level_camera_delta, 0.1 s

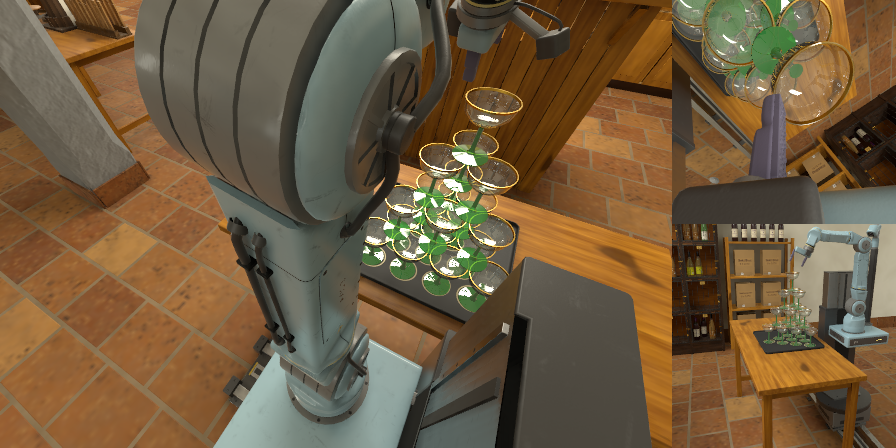R 208 184 463, 24 91 34, 57 -41 71, 72. Base. Camera 706, 0 76 64, 100 0 0

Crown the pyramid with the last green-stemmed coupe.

R476496549 B500500500
